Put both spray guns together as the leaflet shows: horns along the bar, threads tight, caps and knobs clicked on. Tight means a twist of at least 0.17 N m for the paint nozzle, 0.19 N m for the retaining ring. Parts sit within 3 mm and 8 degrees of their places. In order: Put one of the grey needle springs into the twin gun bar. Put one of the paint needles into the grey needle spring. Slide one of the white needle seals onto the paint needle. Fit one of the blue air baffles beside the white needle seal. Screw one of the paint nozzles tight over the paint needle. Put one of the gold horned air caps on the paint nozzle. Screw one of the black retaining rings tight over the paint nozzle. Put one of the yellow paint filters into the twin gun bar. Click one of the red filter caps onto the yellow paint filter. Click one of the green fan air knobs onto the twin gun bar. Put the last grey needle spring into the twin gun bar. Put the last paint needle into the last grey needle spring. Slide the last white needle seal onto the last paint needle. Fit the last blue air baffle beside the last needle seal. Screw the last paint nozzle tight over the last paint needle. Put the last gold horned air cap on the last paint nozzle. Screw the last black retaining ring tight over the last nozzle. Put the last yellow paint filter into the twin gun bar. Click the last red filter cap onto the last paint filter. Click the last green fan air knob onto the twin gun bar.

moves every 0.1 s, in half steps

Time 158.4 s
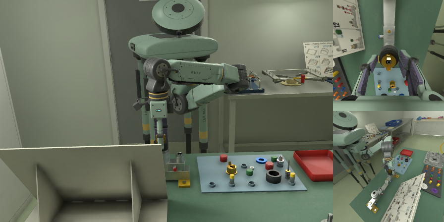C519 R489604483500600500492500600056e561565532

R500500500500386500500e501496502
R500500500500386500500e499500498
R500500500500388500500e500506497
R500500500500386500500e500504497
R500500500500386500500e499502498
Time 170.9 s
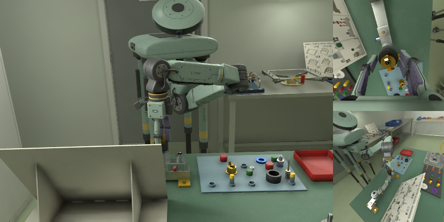C519 R489604483500600500517500599056e561565532

R500500500500390500500e501500502
R500500500500390500500e500502500
R500500500500390500500e498498501
R500500500500390500500e502502499
R500500500500390500500e500498500
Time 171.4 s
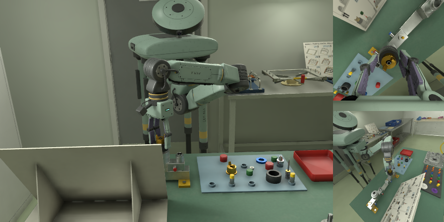C519 R489604483500600500428500570056e562565532

R500500500500388500500e499502498
R500500500500388500500e498498501
R500500500500390500500e499502498
R500500500500390500500e500498500
R500500500500390500500e500502497
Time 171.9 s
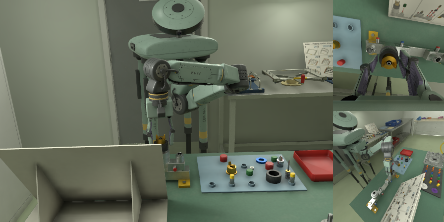C519 R489605483500600500402500479056e561565532

R500500500500390500500e500498500
R500500500500390500500e499504498
R500500500500390500500e498500501
R500500500500390500500e498492504
R500500500500392500500e500496500
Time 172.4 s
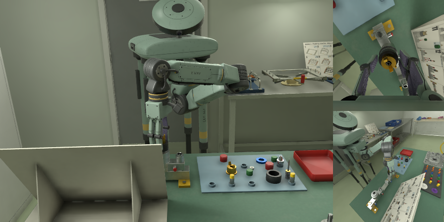C519 R489605483500600500463500407056e561564533

R500500500500396500483
R500500500500422500500
R500500500500452500500
R500500500500480500500
hold
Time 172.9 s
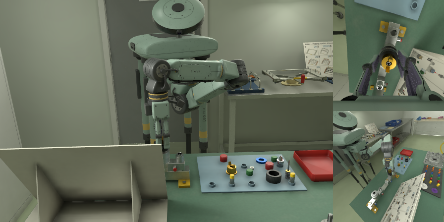C519 R489605483500600500521500402048e561561534

hold
R500500497
hold
hold
R500500497500528500500e502518490
R500500497500558500500
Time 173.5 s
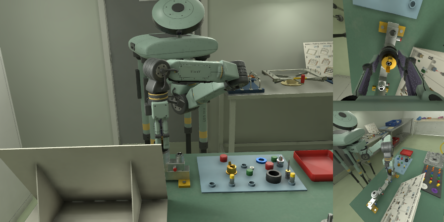C519 R489605483501600500510500400047e561562534

R500500497500588500500
R499500498500606500500
R499500498501614502500
R499500498501618502500
R500500500500618500500
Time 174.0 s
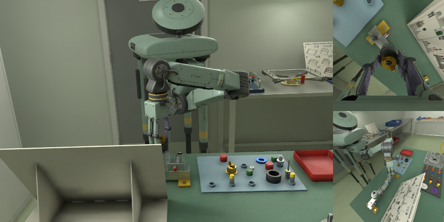C519 R489605483500600500426500433047e562570529

R500500500500616500500e500520490
R500500500500616500500
R500500500500614500500e500502500
R500500500500616500500e501498502
R501500502500616500500e501492504
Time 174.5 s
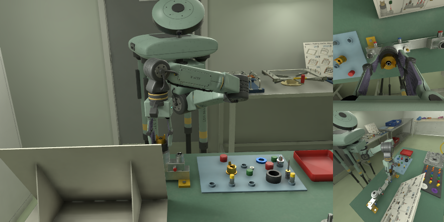C519 R489605483500600500404500529047e561573528

R501500502500616500500e501498502
R503500500500614500500e500506497
R503500500502616499500e500500500
R503500500502614499500
R503500500500614500500e500494503
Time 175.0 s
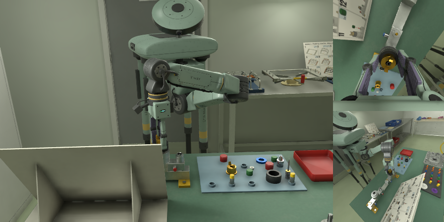C519 R488605483500600500475500597047e561574527

R503500500500614500500
R503500500500616500500e501490504
R504500499499616498500
R504500499499616498500e500494503
R503500497499614498500e498498501
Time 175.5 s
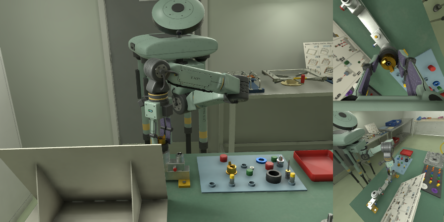C519 R488605483500600500570500571047e562574527

R503500497499616498500e500500500
R503500497500614500500e500498500
R503500497500618500500e500498500
R503500497499612498500e501492504
R503500497499594498500
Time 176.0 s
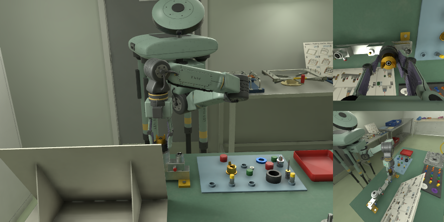C519 R489605483500600500598500482048e562573528

R503500500500574500500
R502500499500548500500
R502500499500530500500
R502500499499516498500
hold
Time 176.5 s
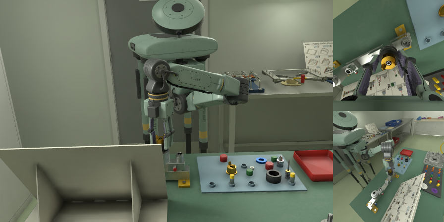C519 R489605483500600500588500452048e561575527

hold
R503500500500502500511
hold
hold
hold
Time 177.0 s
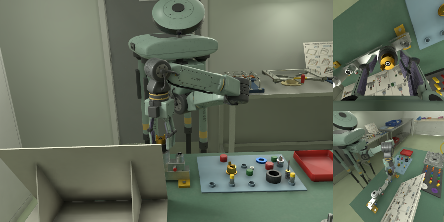C519 R489605483500600500587500452059e562576527

R499496498
R500476500
R500450500500498500500
R507420499500490500500
R517406496500482500500
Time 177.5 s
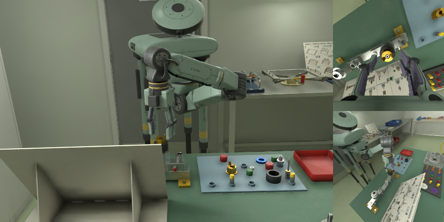C519 R490593483500600500590500455059e559571527

R548416487500474500500e498450527
R578448479502470499467e520464535
R600486474502468499500e540484537
R607516473500468500500e553508534
R606540472499468498500
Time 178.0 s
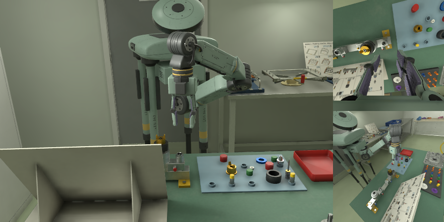C519 R512586477499600500598501481039e565564535

R604552473499468498500
R594558476500468500500
R589564477500468500500
R586570477499468498500
R585578478499468498500
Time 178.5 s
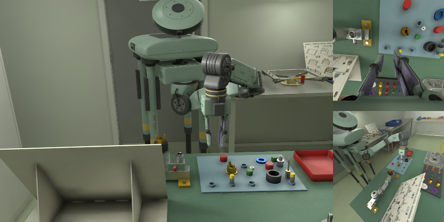C519 R535602471500600500600500509026e578573542

R575580481500470500500
R564582484500472500500e528514526
R538570490500480500500e519500523
R517550496499488498500e513504513
R503526497
